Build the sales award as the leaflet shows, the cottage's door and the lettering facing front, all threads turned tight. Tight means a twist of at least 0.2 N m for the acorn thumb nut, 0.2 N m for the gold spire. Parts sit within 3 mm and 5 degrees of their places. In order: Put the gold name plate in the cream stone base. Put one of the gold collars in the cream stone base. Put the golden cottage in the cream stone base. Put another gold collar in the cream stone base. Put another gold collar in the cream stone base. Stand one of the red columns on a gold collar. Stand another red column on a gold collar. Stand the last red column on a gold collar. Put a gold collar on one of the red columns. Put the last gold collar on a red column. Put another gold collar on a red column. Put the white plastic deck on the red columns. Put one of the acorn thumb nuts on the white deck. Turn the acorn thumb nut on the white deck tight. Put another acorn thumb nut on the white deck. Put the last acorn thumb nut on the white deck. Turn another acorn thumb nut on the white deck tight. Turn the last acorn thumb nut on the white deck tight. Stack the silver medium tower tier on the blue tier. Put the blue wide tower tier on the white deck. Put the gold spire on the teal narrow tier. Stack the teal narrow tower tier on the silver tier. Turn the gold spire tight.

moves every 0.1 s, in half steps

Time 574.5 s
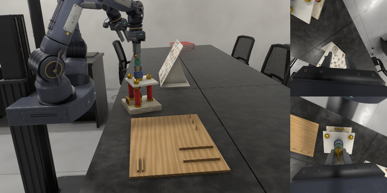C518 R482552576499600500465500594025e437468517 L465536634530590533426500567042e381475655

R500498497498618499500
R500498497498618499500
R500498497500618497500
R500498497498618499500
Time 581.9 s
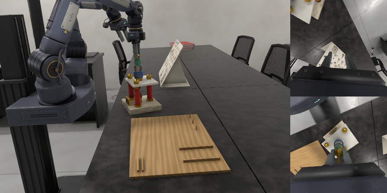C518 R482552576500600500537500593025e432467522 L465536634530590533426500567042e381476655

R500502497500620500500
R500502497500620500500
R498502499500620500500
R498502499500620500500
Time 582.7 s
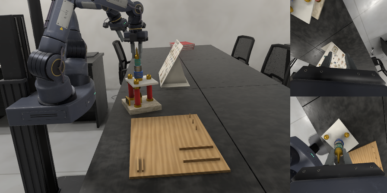C518 R482552576499600500593501465025e423467532 L465536634530590533426500567042e381476655

R500500497
R500500497500502500500
R500500497500502500511
hold
hold
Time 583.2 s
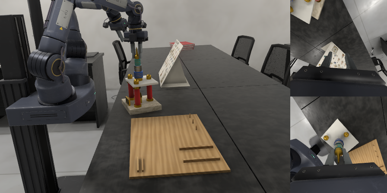C518 R482552576500600500593500462024e423467532 L465536634530590533426500567042e381476655

hold
R497494498
R497480498
R497458498
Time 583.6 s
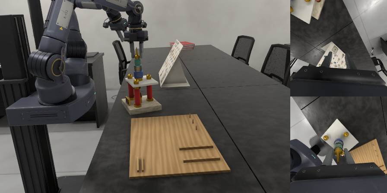C518 R482552576500600500592500461035e423466532 L465536634530590533426500567042e381476655

R496434495
R491420486
R476434458
R460462426
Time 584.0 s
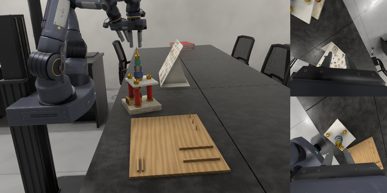C518 R480537573500600500592500461035e419463526 L465536634530590533426500567042e381476655

R450478409
R449482406
R450482409
R452484413
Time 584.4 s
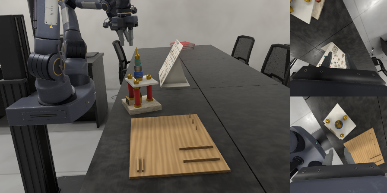C518 R471533554500600501592500461035e409458509 L465536634530590533426500567042e381476655

R460486429
R470490449
R484494474
R494498491
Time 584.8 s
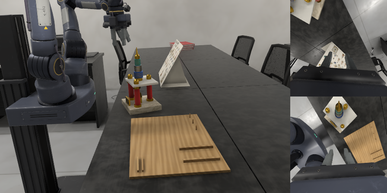C518 R465531544500600501592500461035e403457497 L465536634530590533426500567042e381476655

hold
hold
hold
hold
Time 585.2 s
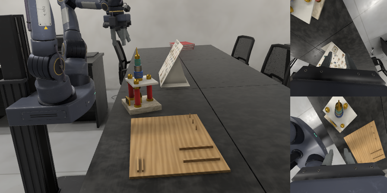C518 R465531544500600500592500461035e404457497 L465536634530590533426500567042e381476655

hold
hold
hold
hold
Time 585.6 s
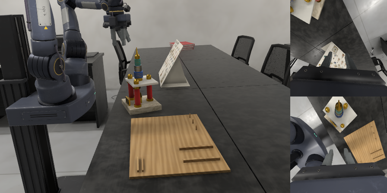C518 R465531544500600500592500461035e404457497 L465536634530590533426500567042e381476655

hold
hold
hold
hold
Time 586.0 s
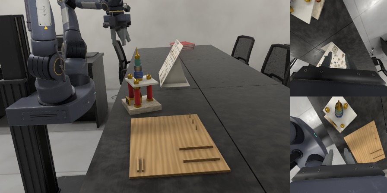C518 R465531544500600500592500461035e404457497 L465536634530590533426500567042e381476655

done
